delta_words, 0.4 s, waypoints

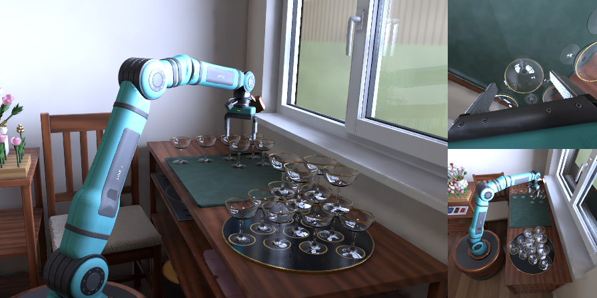R 80 392 1752, 0 100 -1, -90 1 44, 110. Base. Camera 1295, 1 25 97, 100 -3 0

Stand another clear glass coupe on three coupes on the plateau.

R left 1 down 39 away 4 cw 1 B500500500
